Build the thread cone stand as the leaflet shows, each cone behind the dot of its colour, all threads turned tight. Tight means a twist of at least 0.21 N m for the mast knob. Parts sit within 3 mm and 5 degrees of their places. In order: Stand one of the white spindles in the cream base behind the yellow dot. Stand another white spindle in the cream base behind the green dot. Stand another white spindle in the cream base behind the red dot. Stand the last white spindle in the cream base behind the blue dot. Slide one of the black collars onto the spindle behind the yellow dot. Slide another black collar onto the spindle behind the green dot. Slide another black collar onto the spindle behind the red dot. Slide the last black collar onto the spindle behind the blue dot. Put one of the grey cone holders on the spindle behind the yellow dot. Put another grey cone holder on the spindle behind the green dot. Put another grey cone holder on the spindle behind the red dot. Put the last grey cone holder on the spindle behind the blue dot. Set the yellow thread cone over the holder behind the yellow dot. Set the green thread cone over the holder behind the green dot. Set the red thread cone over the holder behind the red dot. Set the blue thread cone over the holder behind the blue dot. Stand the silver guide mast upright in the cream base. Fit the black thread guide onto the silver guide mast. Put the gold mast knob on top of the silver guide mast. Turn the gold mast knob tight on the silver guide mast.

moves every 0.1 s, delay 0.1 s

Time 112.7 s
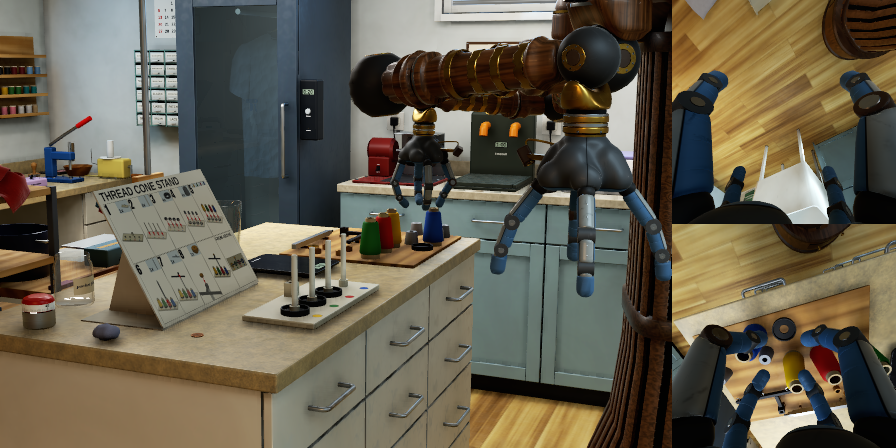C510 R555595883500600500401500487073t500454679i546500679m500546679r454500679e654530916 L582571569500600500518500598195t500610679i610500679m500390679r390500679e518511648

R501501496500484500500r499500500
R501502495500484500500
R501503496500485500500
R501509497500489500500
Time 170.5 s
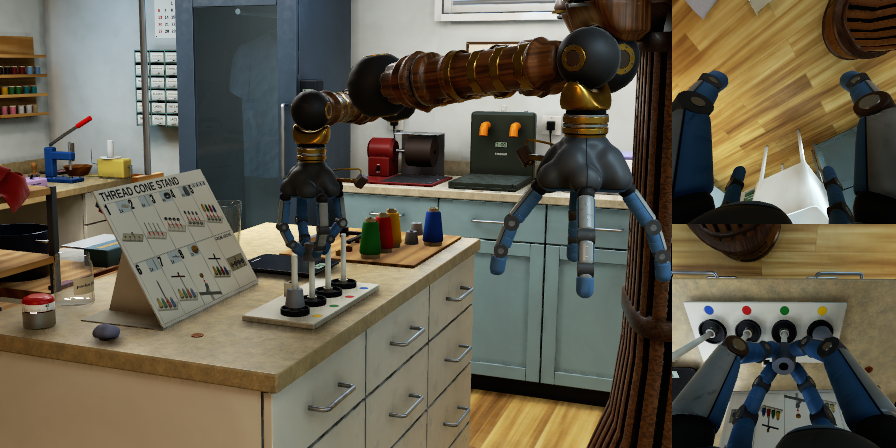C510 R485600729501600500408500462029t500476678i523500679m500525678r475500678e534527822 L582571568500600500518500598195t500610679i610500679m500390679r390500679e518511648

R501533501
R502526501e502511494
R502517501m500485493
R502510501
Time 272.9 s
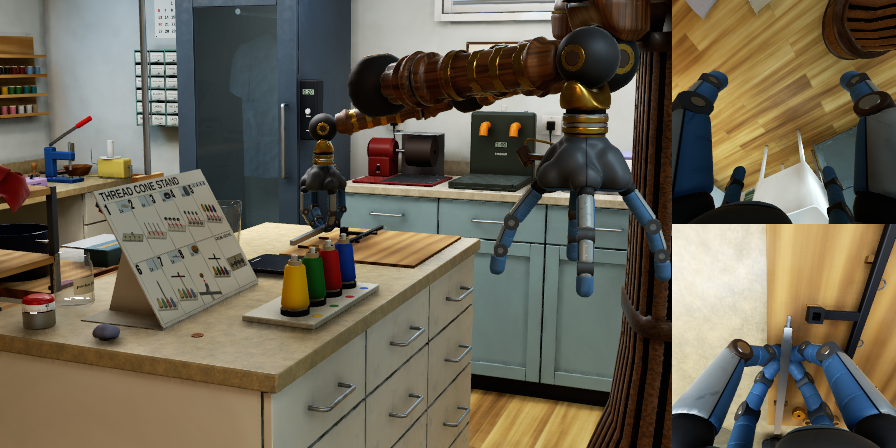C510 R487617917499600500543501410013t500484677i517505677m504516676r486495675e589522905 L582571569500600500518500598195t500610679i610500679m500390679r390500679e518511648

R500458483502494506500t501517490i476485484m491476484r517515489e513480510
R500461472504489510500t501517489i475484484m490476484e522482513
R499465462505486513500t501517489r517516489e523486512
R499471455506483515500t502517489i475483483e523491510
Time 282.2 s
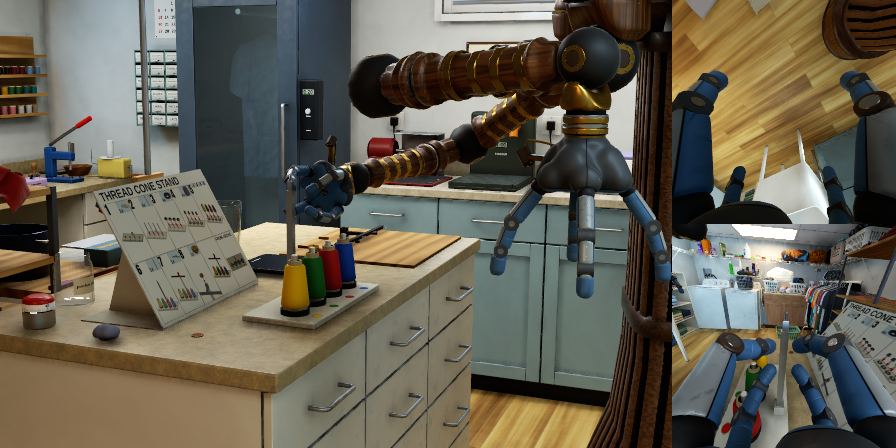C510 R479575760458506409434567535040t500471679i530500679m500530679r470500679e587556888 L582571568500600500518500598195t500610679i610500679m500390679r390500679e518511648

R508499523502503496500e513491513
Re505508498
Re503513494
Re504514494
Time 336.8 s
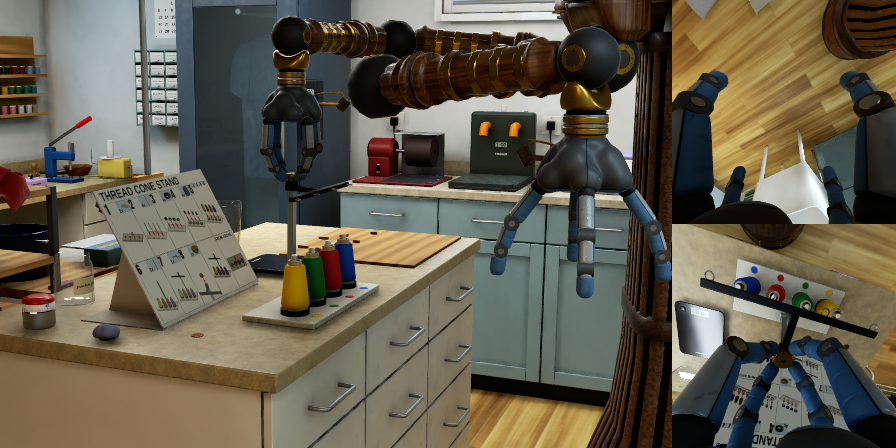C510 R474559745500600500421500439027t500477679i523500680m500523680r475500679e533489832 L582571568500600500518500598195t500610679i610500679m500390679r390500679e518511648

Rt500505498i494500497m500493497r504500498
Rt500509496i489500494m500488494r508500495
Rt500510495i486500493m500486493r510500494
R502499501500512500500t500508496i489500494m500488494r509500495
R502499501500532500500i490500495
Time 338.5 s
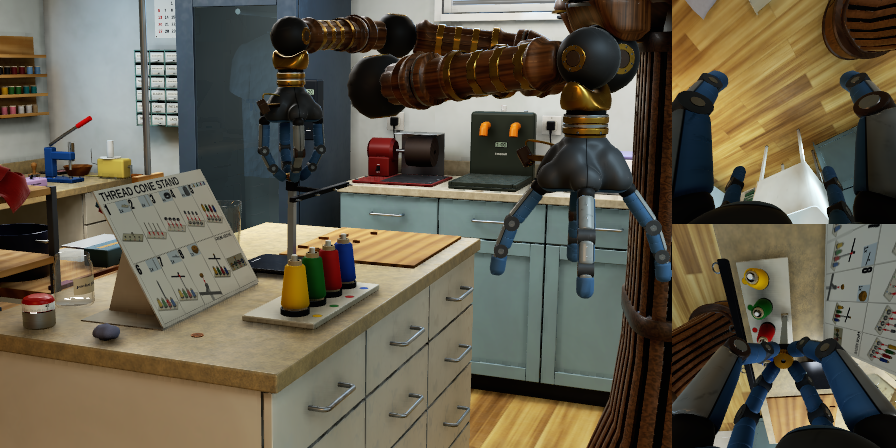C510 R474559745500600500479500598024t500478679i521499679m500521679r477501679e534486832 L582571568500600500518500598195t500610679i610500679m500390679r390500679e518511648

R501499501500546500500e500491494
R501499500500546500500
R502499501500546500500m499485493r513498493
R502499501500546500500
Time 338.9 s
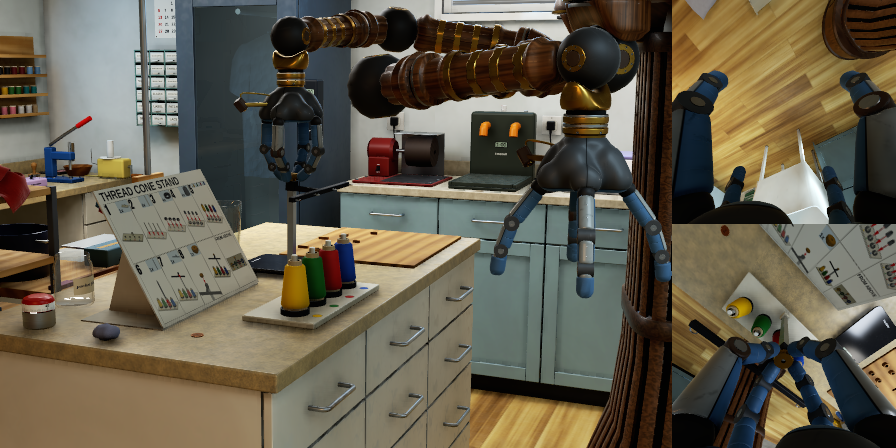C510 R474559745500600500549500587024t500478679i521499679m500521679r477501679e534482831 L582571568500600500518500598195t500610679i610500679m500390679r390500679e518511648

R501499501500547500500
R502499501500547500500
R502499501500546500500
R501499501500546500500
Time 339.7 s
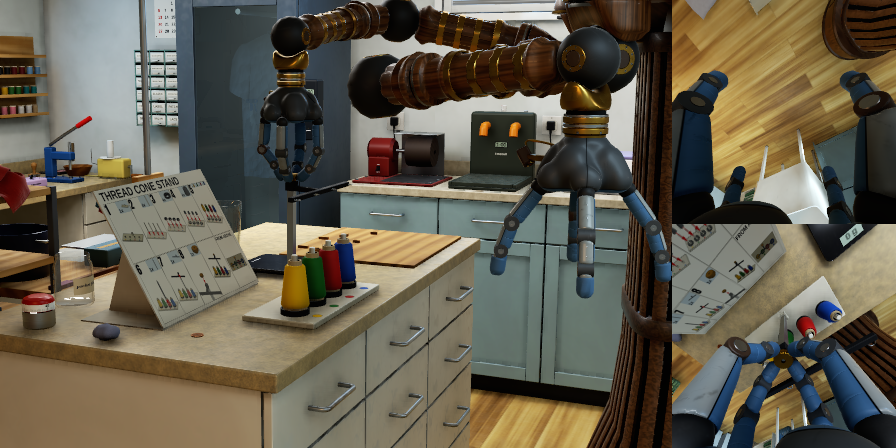C510 R474559745500600500593500464024t500478679i521500679m500521679r477500678e535475830 L582571568500600500518500598195t500610679i610500679m500390679r390500679e518511648

R502499501499546500500
R501499501500546500500
R501499501500546500500
R502499501500547500500
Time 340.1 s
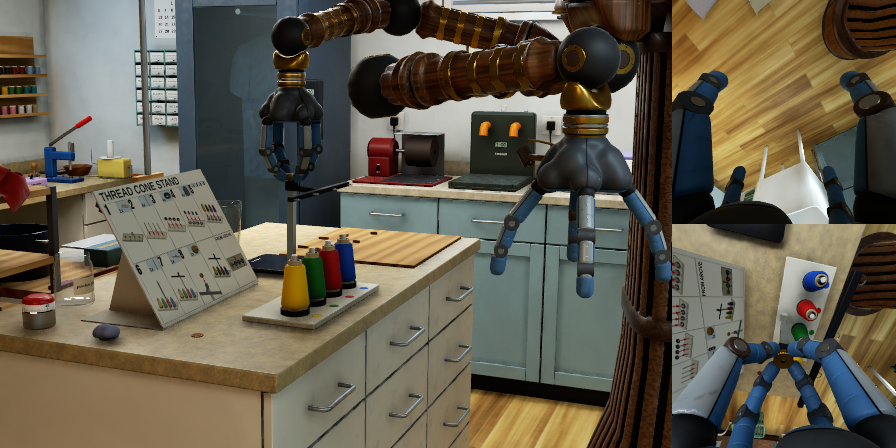C510 R474559745500600500547500412024t500478679i521500679m500521679r477500678e536472829 L582571568500600500518500598195t500610679i610500679m500390679r390500679e518511648

R502499501500546500500
R502499501500530500500
R501499501500511500500
Rt500508496i489502495m499487494r511498495
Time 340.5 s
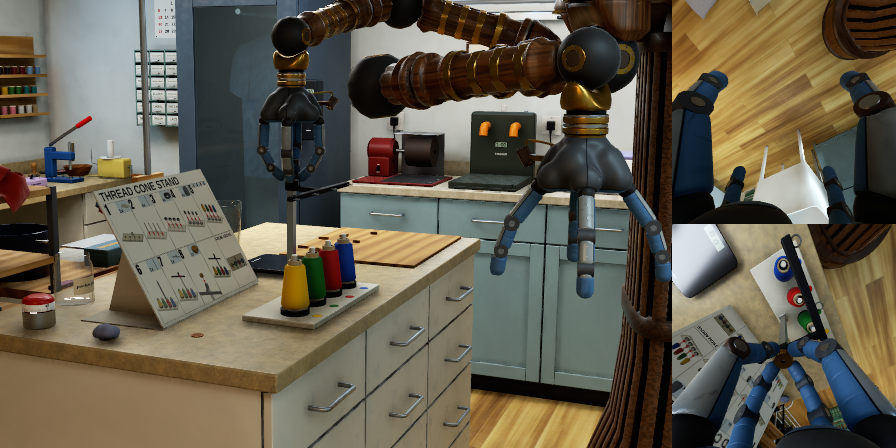C510 R474559745500600500487500401024t500478679i521500679m500521679r477500678e537468827 L582571568500600500518500598195t500610679i610500679m500390679r390500679e518511648

Rt500507497i491502496m499489495r509498496
R502499501t500506497i492501496m499491496r507499496
Rt500502499i497500499m500497499r503500499
Rt500500499i500499500m501500500r500501500
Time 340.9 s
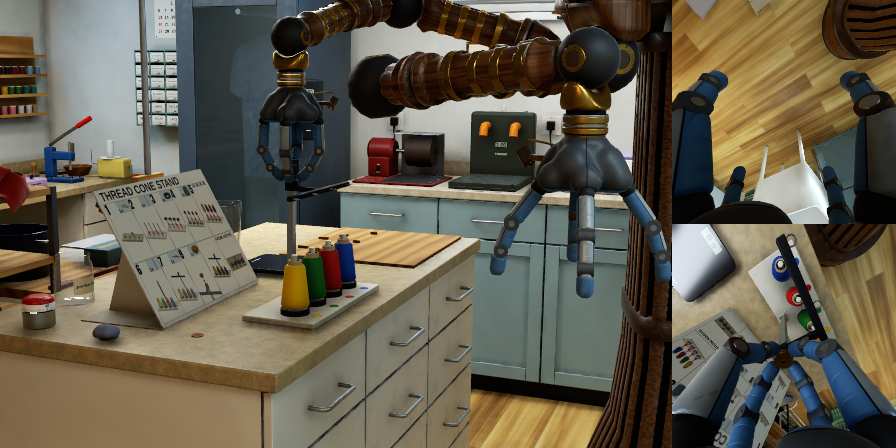C510 R474559745500600500485500401025t500478679i521500679m499522680r477500679e537468827 L582571568500600500518500598195t500610679i610500679m500390679r390500679e518511648

Rt500499500i501500500m500501500r499500500
Rt500499499i502500499m500502499r499500499
Rt500498499i502500499m500502499r498500499
Rt500495500i506500500m500506500r495500500
Rt500492500i509500500m500509500r491500500
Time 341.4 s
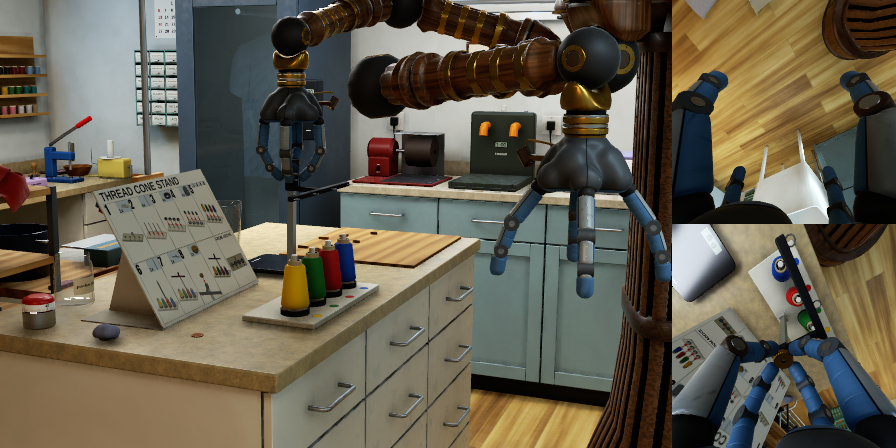C510 R474559745500600500485500401029t500475679i524500679m500524679r475500678e537468827 L582571568500600500518500598195t500610679i610500679m500390679r390500679e518511648

Rr494500501
Rt500497500
R502499501499498500500m500501500e497509500
R502499501499482500500e495518503
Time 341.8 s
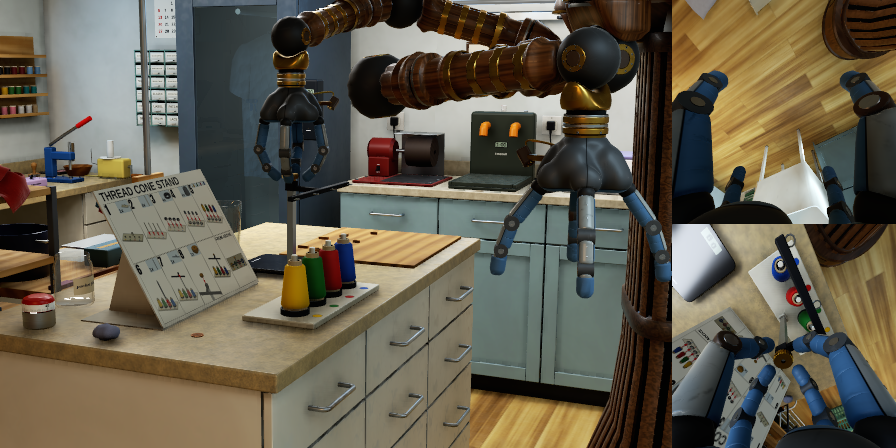C510 R474559745500600500485500401045t500468679i532500679m500532679r468500679e537468827 L582571568500600500518500598195t500610679i610500679m500390679r390500679e518511648

R501499501500464500500
R501499501500455500500
R502499501500454501500
R502499500500454501500
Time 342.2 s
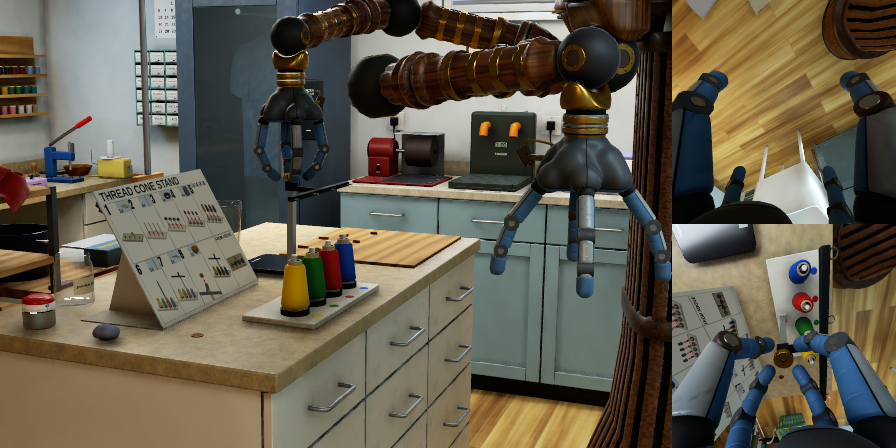C510 R474559745501600500531500405045t500468679i533500679m500532679r467500679e535473829 L582571568500600500518500598195t500610679i610500679m500390679r390500679e518511648

R502499501500454500500
R501499501500454500500
R501499502500454501500
R501499501500454501500
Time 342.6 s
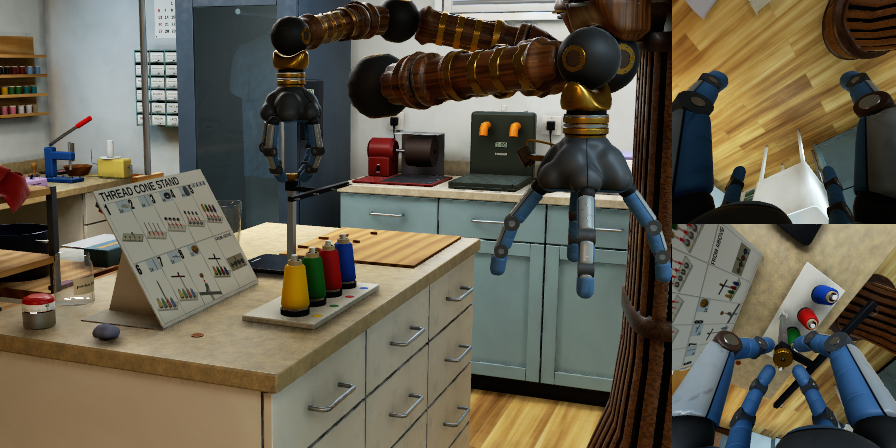C510 R474559745500600500586499448045t500468679i533500679m500532679r467500679e535477830 L582571568500600500518500598195t500610679i610500679m500390679r390500679e518511648

R502499501500454500500
R502500501500454500500
R501499501500454501500
R502499501500454501500
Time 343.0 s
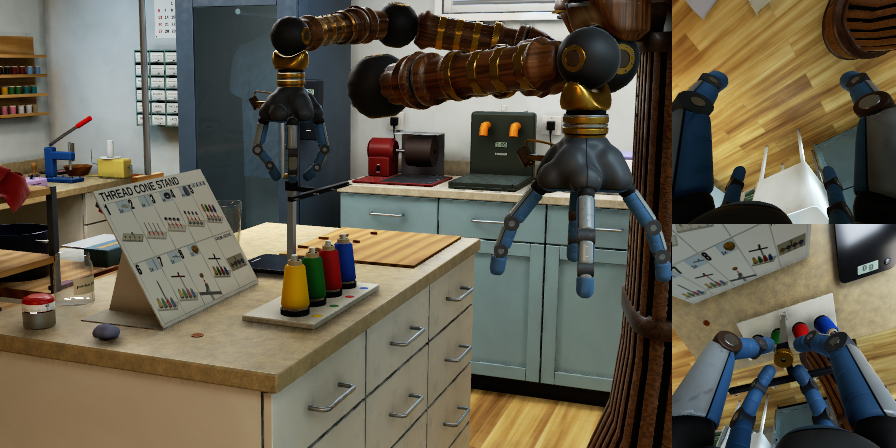C510 R474559745500600500599500517045t500468679i533500679m500532679r468500679e534480831 L582571568500600500518500598195t500610679i610500679m500390679r390500679e518511648

R502499501500454500500
R502499501500454500500
R501499500500454500500
R501499501500454500500
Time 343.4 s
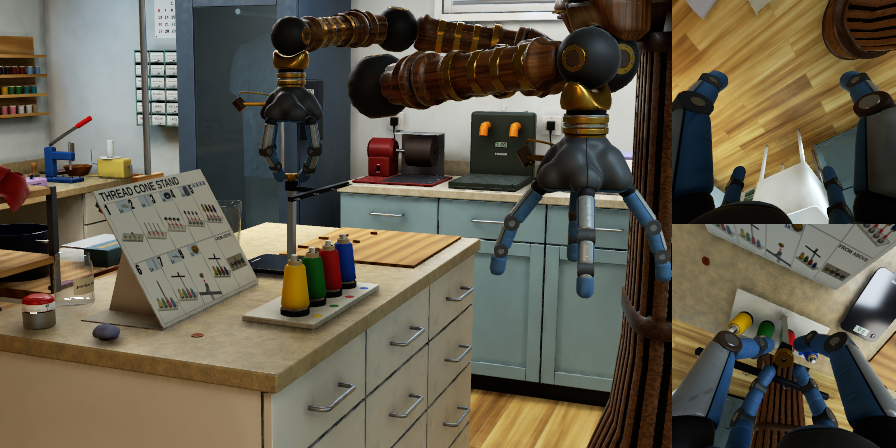C510 R474559745500600500563500577045t500468679i533500679m500532679r468500679e534482831 L582571568500600500518500598195t500610679i610500679m500390679r390500679e518511648

R502499501500454500500
R502499501500454501500
R502499501500454501500
R501499501500454500500
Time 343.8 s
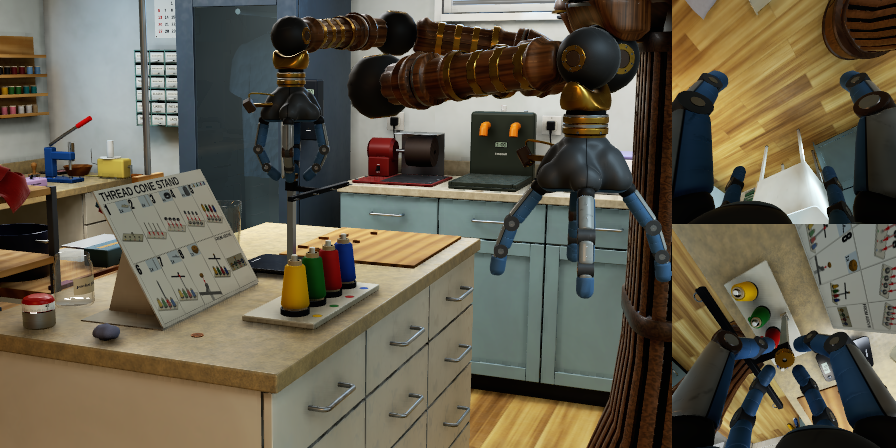C510 R474559745500600500497500600045t500468679i533500679m500532679r468500679e534484832 L582571568500600500518500598195t500610679i610500679m500390679r390500679e518511648

R501499501500454500500
R501499501500453500500
R502499501500453500500
R502499500500454500500
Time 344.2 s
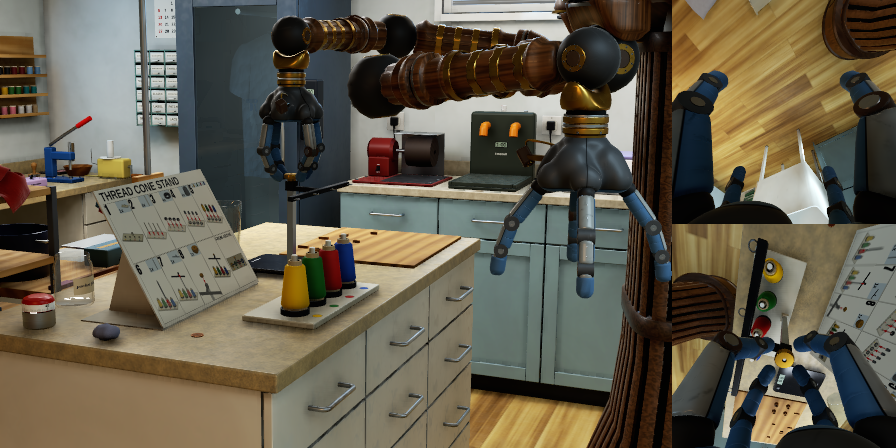C510 R474559745500600500426500567045t500468679i533500679m500532679r468500679e533487832 L582571568500600500518500598195t500610679i610500679m500390679r390500679e518511648

R502499501500454500500
R502499501500454500500
R501499501500454500500
R501499501500454500500
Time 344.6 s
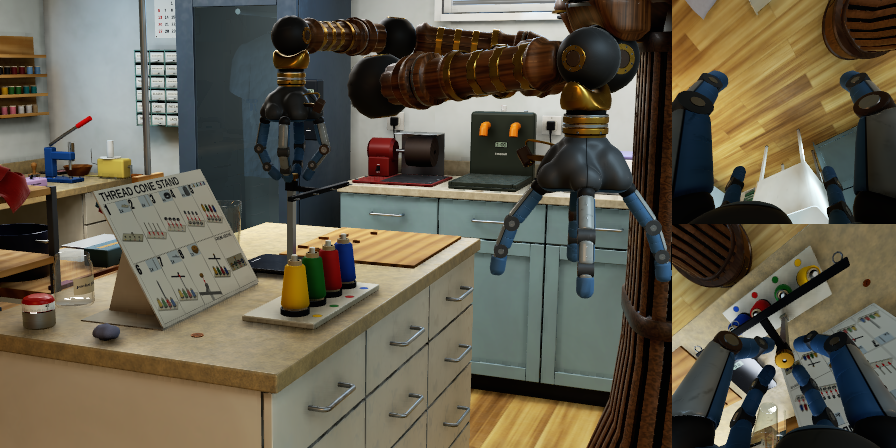C510 R474559745500600500401500511045t500468679i533500679m500532679r468500679e533488832 L582571568500600500518500598195t500610679i610500679m500390679r390500679e518511648

R501499501500454500500
R502499501500459501500
R502499501500476501500
R502499501500492500500
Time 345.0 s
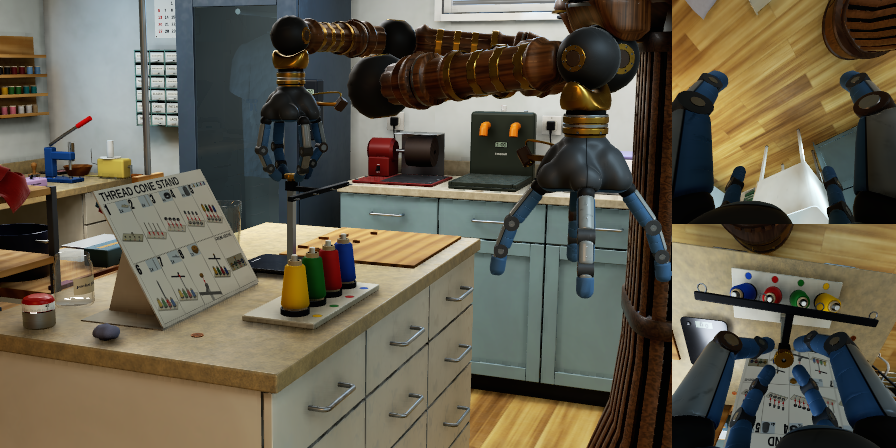C510 R474559745500600500416500445045t500468679i533500679m500532679r468500679e533489832 L582571568500600500518500598195t500610679i610500679m500390679r390500679e518511648

hold
Rt500503500i496500500m500496500r504500500
Rt500505500i495500500m500494500r506500500
Rt500505500i495500500m500494500r506500500
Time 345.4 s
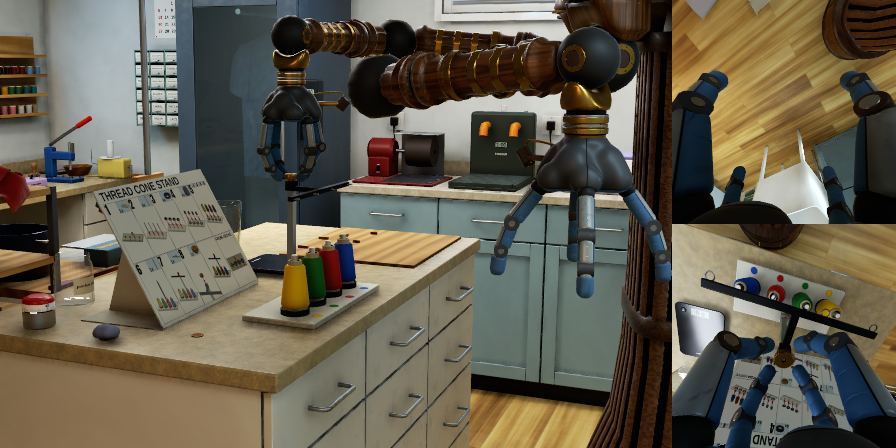C510 R474559745500600500420500439044t500469679i532500679m500532679r468500679e533489832 L582571568500600500518500598195t500610679i610500679m500390679r390500679e518511648

Rt500505500i494500500m500494499r506500499
Rt500505500i495500500m500494499r506500499
Rt500505500i494500500m500494500r506500500
Rt500505500i494500500m500495500r505500500
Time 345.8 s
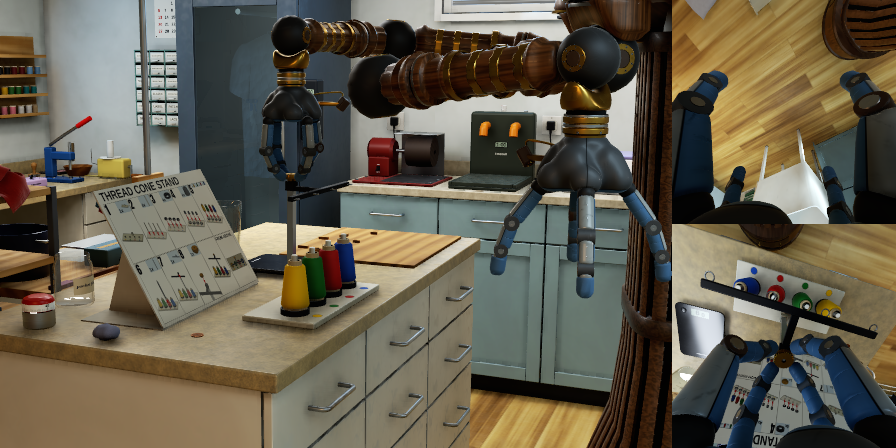C510 R474559745500600500420500440029t500475679i525500679m500524679r476500679e533489832 L582571568500600500518500598195t500610679i610500679m500390679r390500679e518511648

Rt500500499i494500500m501500500r501500500
Rt500503498i495500497m500495497r505500497
Rt500507496i490500494m500489494r511500494
Rt500511495i485500491m500484491r516500491
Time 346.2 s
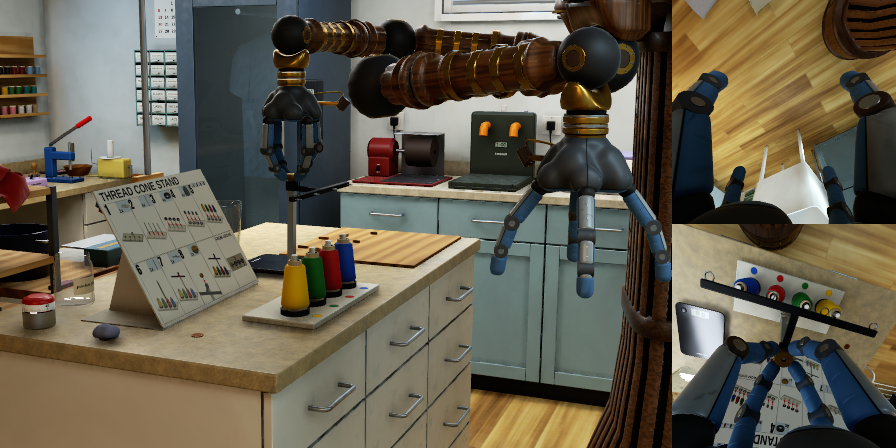C510 R474559745500600500420500440026t500477679i522500680m500522679r477500679e533489832 L582571568500600500518500598195t500610679i610500679m500390679r390500679e518511648

Rm500485492
R502499501500505500500
R502499501500522500500
R501499501500539500500
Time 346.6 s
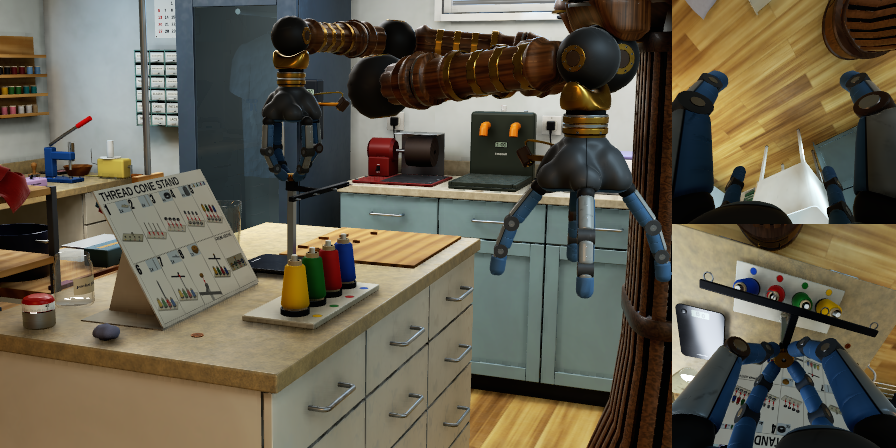C510 R474559745500600500418500442023t500478678i521499679m500521678r479500678e533489832 L582571568500600500518500598195t500610679i610500679m500390679r390500679e518511648

R501499501500546500500
R501499501500547500500
R501499501500547500500
R501499501500547500500
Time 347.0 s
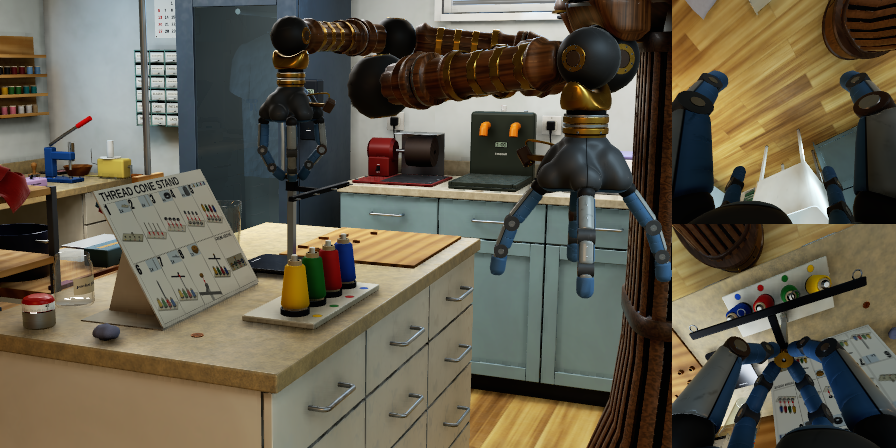C510 R474559745500600500400500504023t500478678i521499679m500521678r479501678e533488832 L582571568500600500518500598195t500610679i610500679m500390679r390500679e518511648

R501499501500547500500
R502499501500547501500e499502497
R502499501500547501500
R501499501499546500500
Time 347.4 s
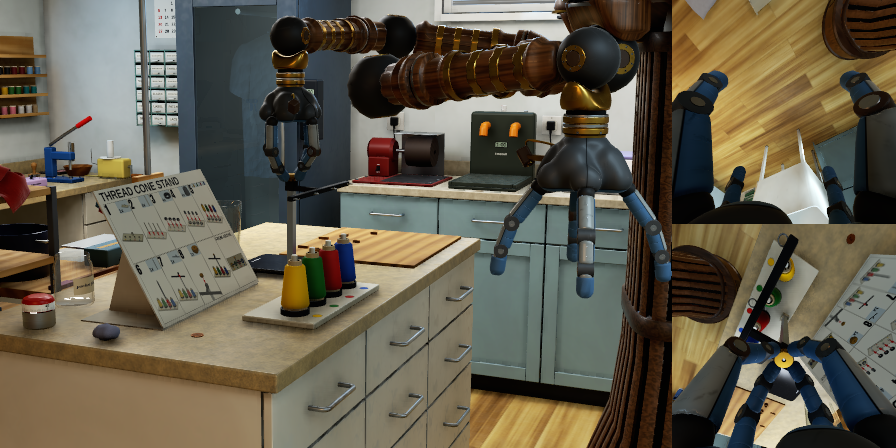C510 R474559745500600500428500569023t500478678i521499679m500521678r479501678e533487832 L582571568500600500518500598195t500610679i610500679m500390679r390500679e518511648

R501499501499546500500
R502499501500547500500i486502492m498486492r514498492e500492495
R502499501500547500500
R501499501500547500500
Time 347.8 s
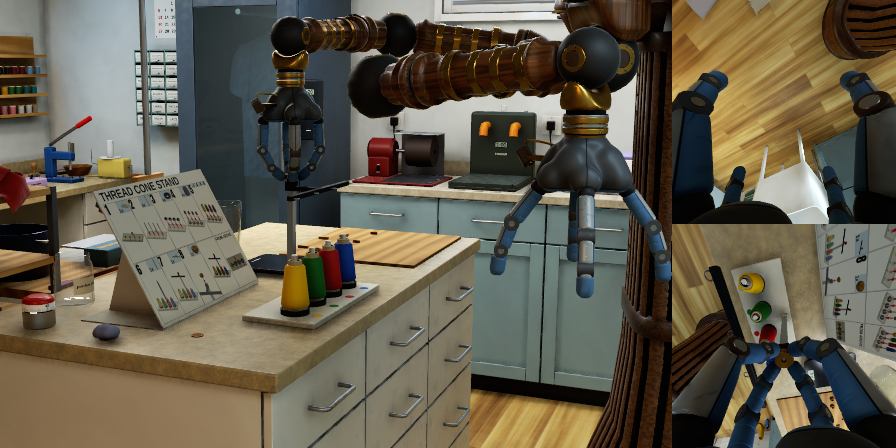C510 R474559745500600500491500600023t500478678i521500679m500521678r479500678e534484832 L582571568500600500518500598195t500610679i610500679m500390679r390500679e518511648

R501499501500547500500
R501499501500547500500e500493494
R502499501500547500500
R502499501500547500500i487500493m500486493r515500492
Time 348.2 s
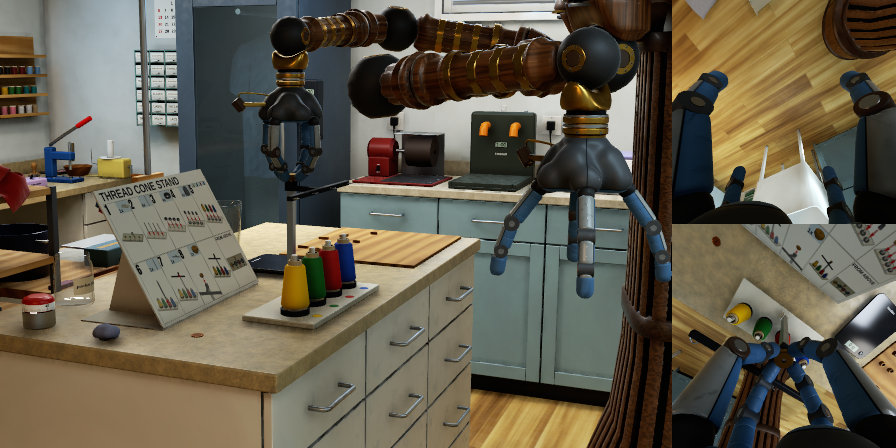C510 R473559745500600500559500580023t500479678i521500678m499521678r478500678e534481831 L582571568500600500518500598195t500610679i610500679m500390679r390500679e518511648

R501499502500546500500
R501499501500546500500
R501499501500547500500
R502499501500547500500
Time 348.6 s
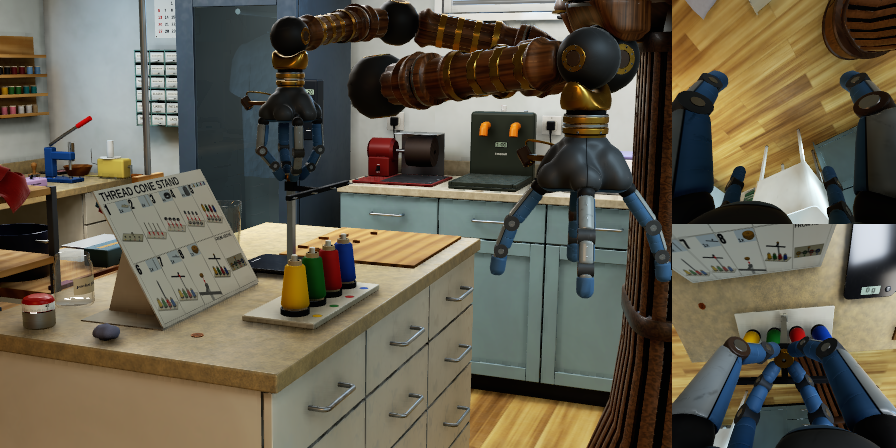C510 R473559745500600500598500522023t500479678i521500678m500521678r479500678e535478830 L582571568500600500518500598195t500610679i610500679m500390679r390500679e518511648

R502499501500547500500
R501499501500547500500
R501499501499547500500i485503492m496486493r514497493
R501499501499547500500
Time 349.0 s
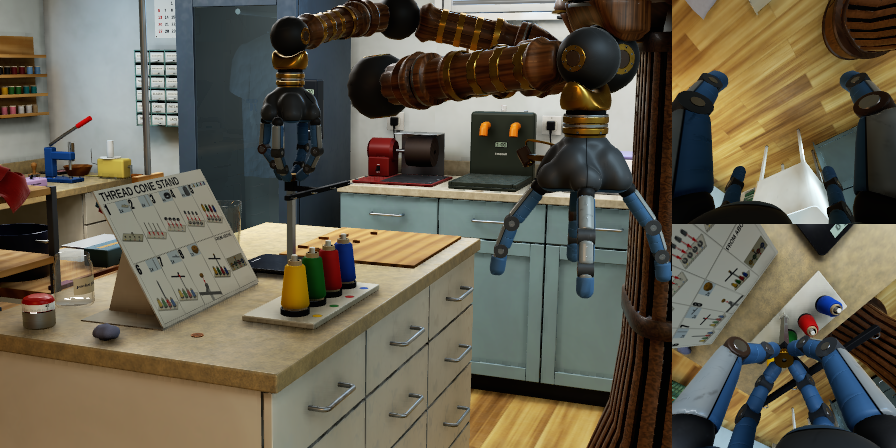C510 R473559745500600500588500452023t500478678i522498679m502521678r479502678e535474829 L582571568500600500518500598195t500610679i610500679m500390679r390500679e518511648

R501499501500547500500i486506493m493486493r514493493
R501499501500548500500i488510494m490486493r514489493
R501499501500537500500
R501499501500517500500
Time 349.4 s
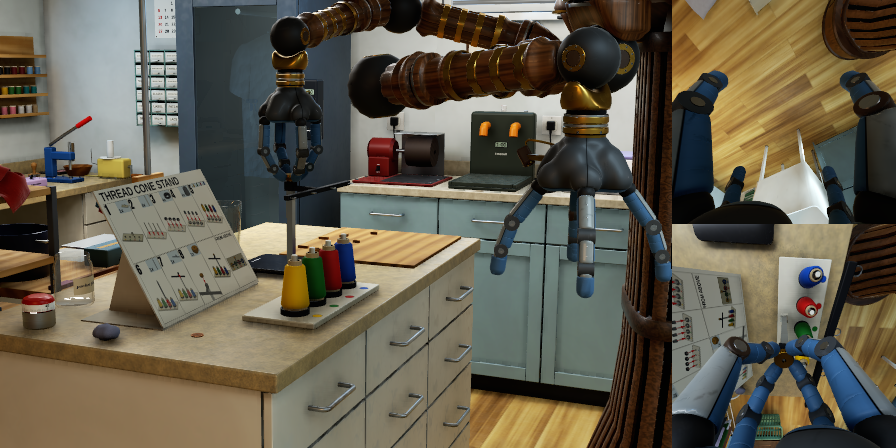C510 R473559745500600500534500406024t500478679i521496678m503521678r479504678e536470828 L582571568500600500518500598195t500610679i610500679m500390679r390500679e518511648

Ri487507493m494487493r515489492
Ri487504493m498488494
hold
R502499502500508500500t500512494r515488492
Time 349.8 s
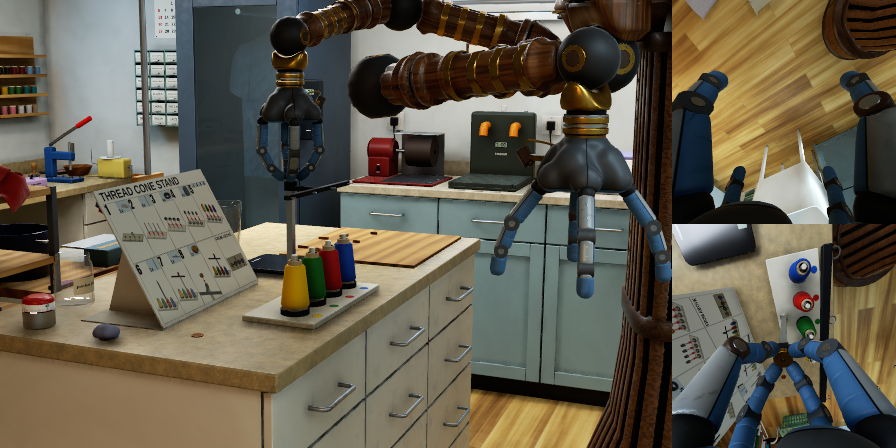C510 R473559745500600500520500402023t500477679i521501678m498520678r479504678e536469827 L582571568500600500518500598195t500610679i610500679m500390679r390500679e518511648

R502499502500521500500
R502499501500523500500
R502499501i485503493m496486493r515497492
R501499502499503500500
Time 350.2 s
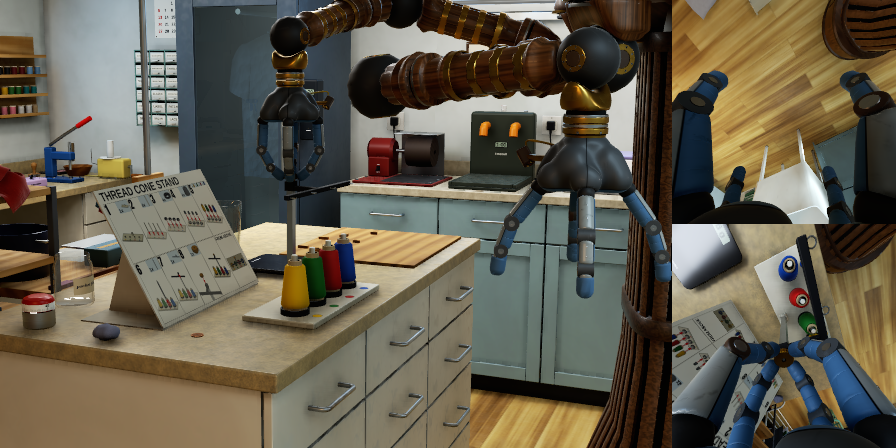C510 R473559745500600500496500400023t500478679i522500678m500521678r479497678e536468827 L582571568500600500518500598195t500610679i610500679m500390679r390500679e518511648

hold
R502499501500501500500
hold
Rt500511494i485503492m495485492r516497492
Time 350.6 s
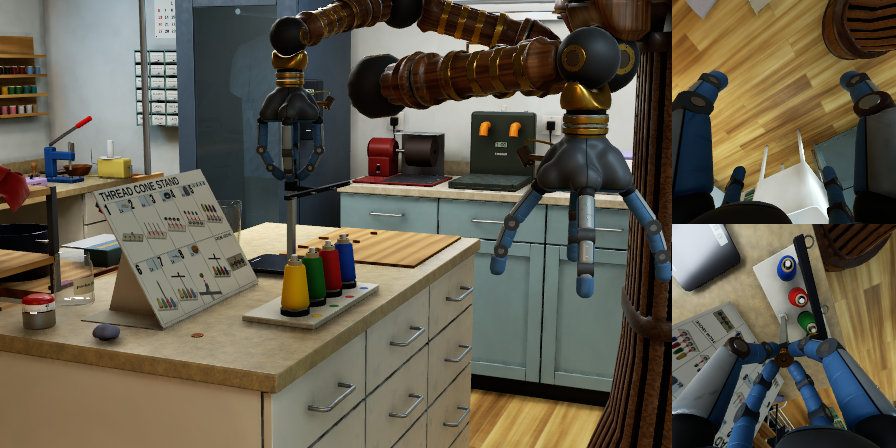C510 R473559745500600500495500400023t500478679i522500679m500521679r479498678e537468827 L582571568500600500518500598195t500610679i610500679m500390679r390500679e518511648

hold
R501499501500508500500
R501499501500521500500i485502492r516498491
R502499501500523501500
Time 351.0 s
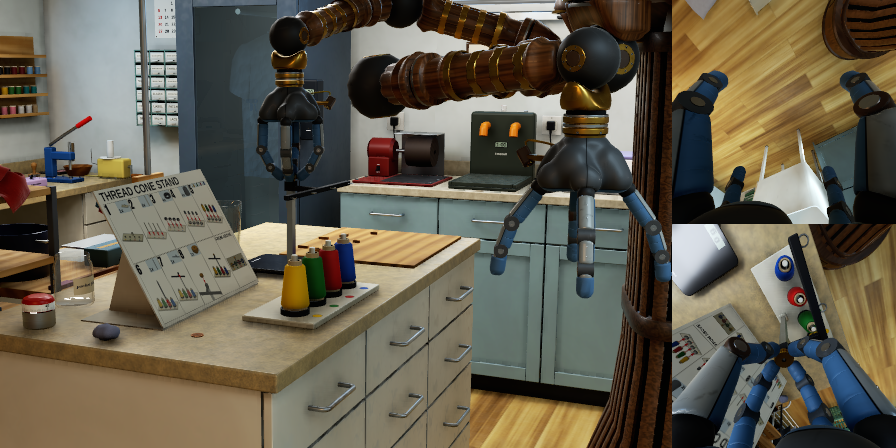C510 R473559745500600500487500401023t500478679i522499679m501521679r479499679e537468827 L582571568500600500518500598195t500610679i610500679m500390679r390500679e518511648

R502499501500512501500
R502499501500504500500i485505492m492485492
hold
hold
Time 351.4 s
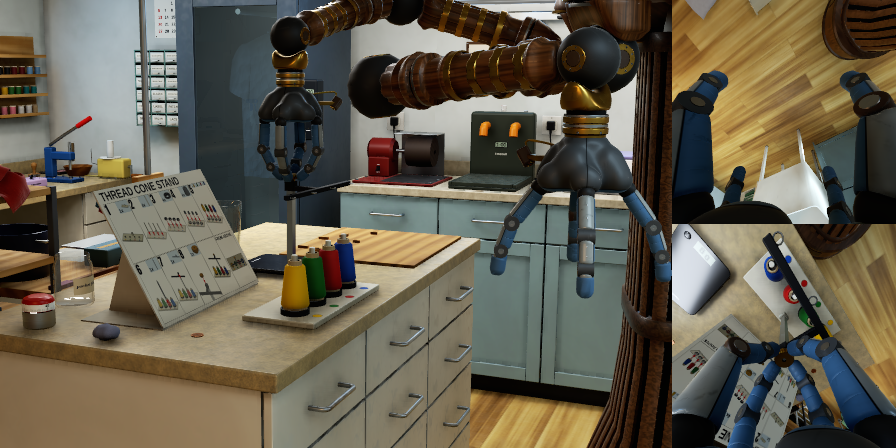C510 R473559745500600500471500404024t500478679i522498679m502521679r479500678e537466827 L582571568500600500518500598195t500610679i610500679m500390679r390500679e518511648

R502499501500486500500t500509495i488506494m491487493r513495493
R502499501500472500500t500508496i490506495m492489495r511495495
R502499501500467500500t500507496i492505495m494491495r509496495
R502499501500469500500t500506497i493502497m498492496r509499496
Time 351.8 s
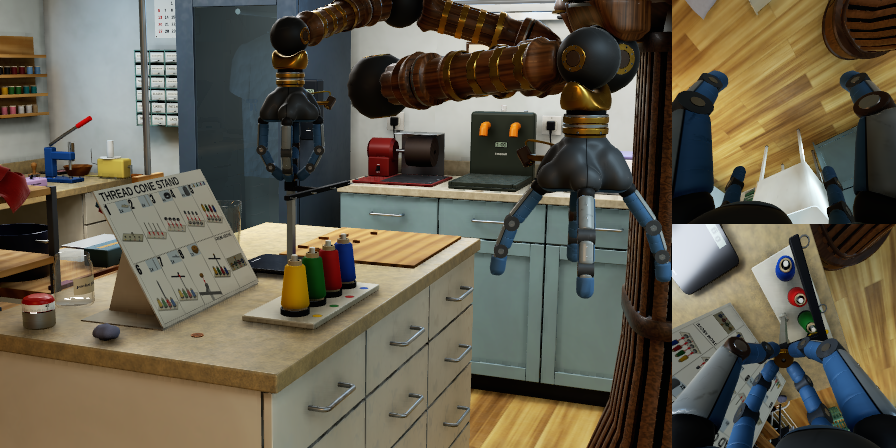C510 R473559745500600500499500400024t500478679i521502678m497521679r478497679e537467827 L582571568500600500518500598195t500610679i610500679m500390679r390500679e518511648

R502499501500481500500i495499498m501493497r509501496
Rt500505498i496497498m503493497r508503496
Rt500504498i497497498m503494497r507504497
Rt500503499i498496499m503495498r506504498
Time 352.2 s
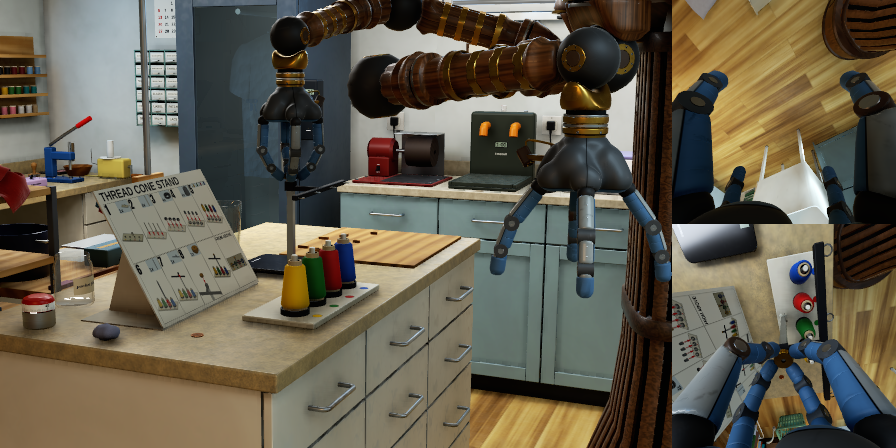C510 R473559745500600500522500403024t500478679i521503678m496522679r478496679e536469828 L582571568500600500518500598195t500610679i610500679m500390679r390500679e518511648

Ri498497499m502496498r504503498
Rt500501499i499500499m500498499r502501499
Rt500500499i500501500m499500500r499499500
Rt500499500i501501500m500501500r499499500
Rt500498500i502501500m500502500r498500500
Rt500497500i502500500m500503500r497500500
Rt500494500i505500500m501506500r494501500
Rt500492500i509498500m502509500r492502500
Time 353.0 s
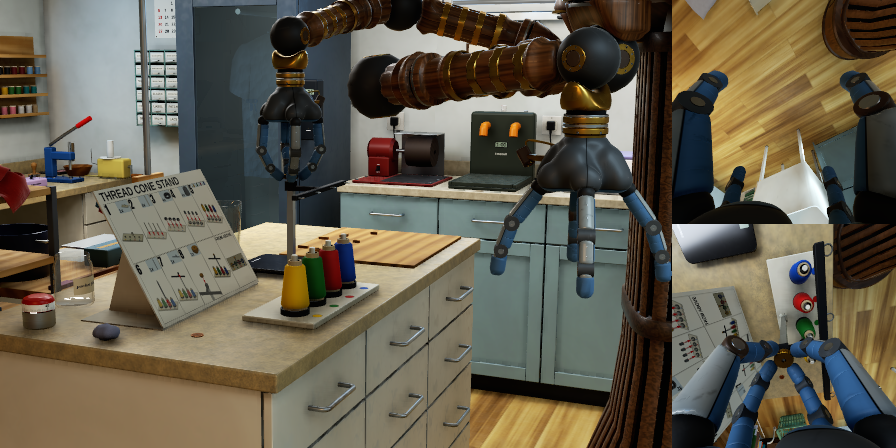C510 R473559745500600500522500402030t500475679i524503679m496524679r475496679e536469828 L582571568500600500518500598195t500610679i610500679m500390679r390500679e518511648

Rm503507500r494503500
hold
Ri502499500r498502500
hold
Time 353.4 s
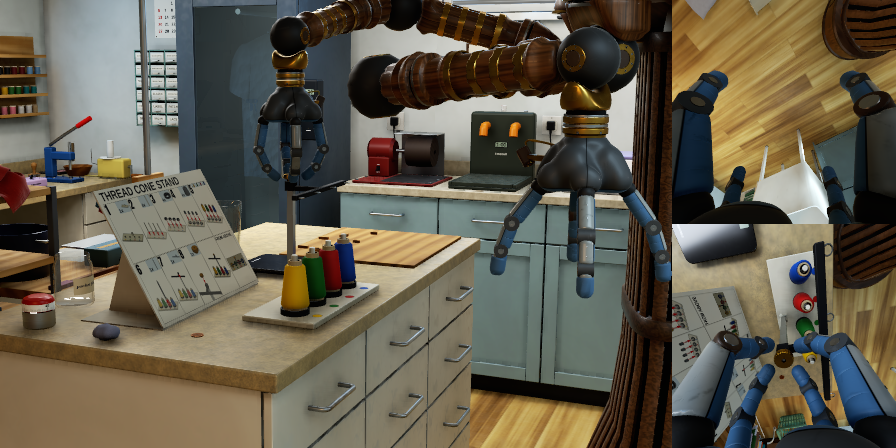C510 R473559745500600500522500402046t500468679i532501679m499533679r468499679e536469828 L582571568500600500518500598195t500610679i610500679m500390679r390500679e518511648

R501498501m501500500
R501495501
R502489500
R504480501
R508474501
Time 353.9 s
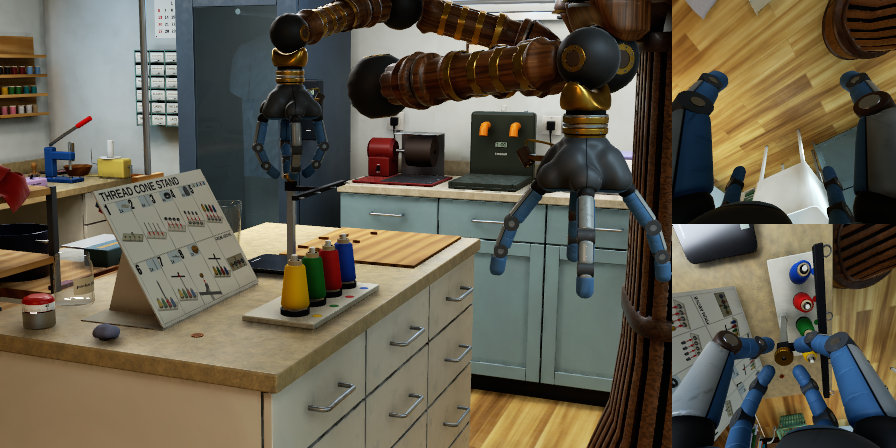C510 R473557745500600500522500402046t500468679i532500678m500533679r467500679e537468828 L582571568500600500518500598195t500610679i610500679m500390679r390500679e518511648

R517475501
R526479500t500497501i503500501m500503500r497500500
R537487501t500491501i509500501m500508500r492500500e505496515
R546493500t500488500i512500500m500511500r489500500e504504521
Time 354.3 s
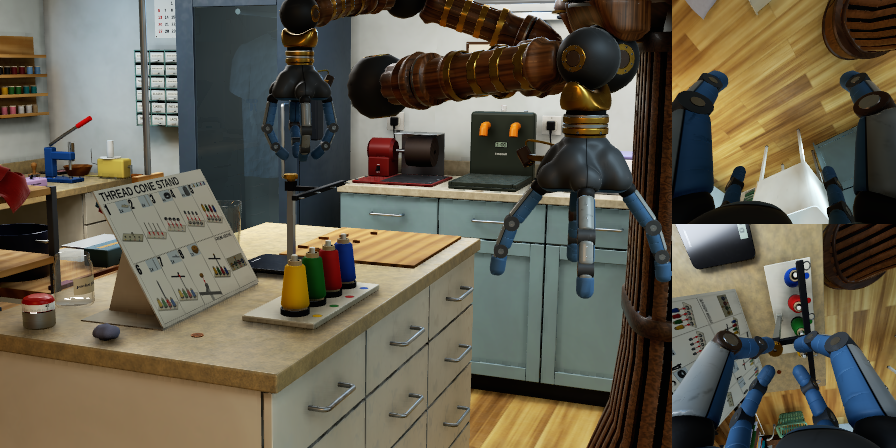C510 R480547745500600500522500402047t500467679i533500679m500533679r466500679e540461831 L582571568500600500518500598195t500610679i610500679m500390679r390500679e518511648

R548496501m500509500e505499518
R547497501e507494515
R542498500t500499500e502506513
R534497499e499512510
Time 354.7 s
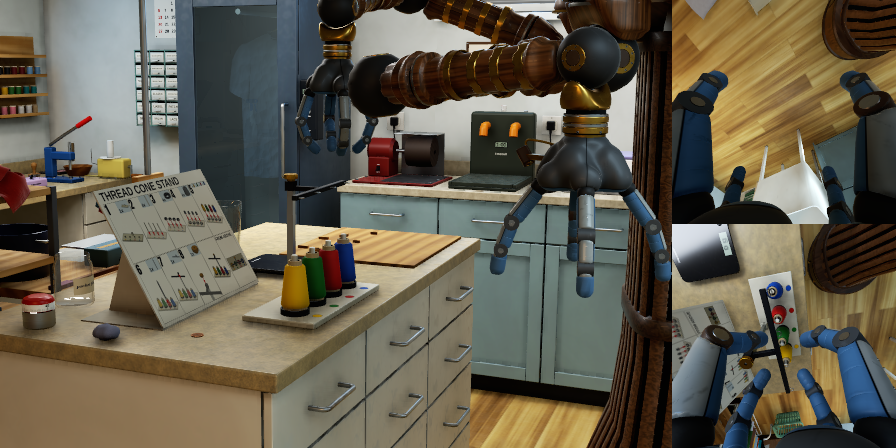C510 R500545746499600500522500402069t500455679i544500679m500544679r456500679e543458840 L582571568500600500518500598195t500610679i610500679m500390679r390500679e518511648

R523498500e499507505
R515499501
hold
R503499501
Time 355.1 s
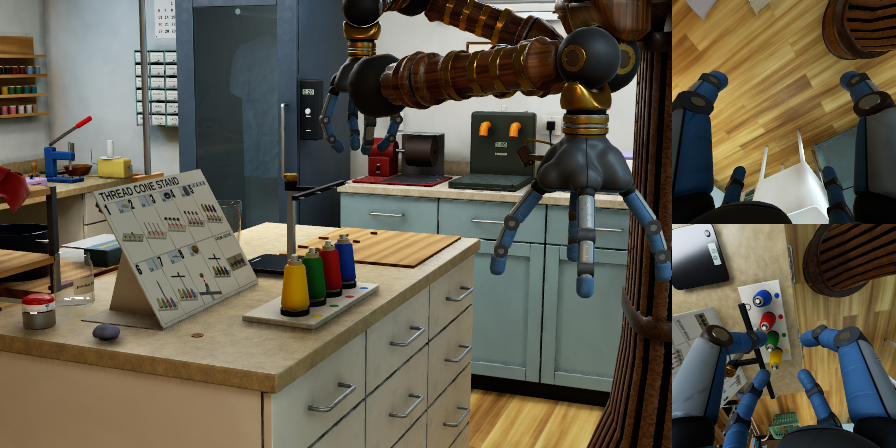C510 R511544745499600500522500402070t500455679i545500679m500545679r456500679e544460844 L582571568500600500518500598195t500610679i610500679m500390679r390500679e518511648

hold
hold
hold
hold
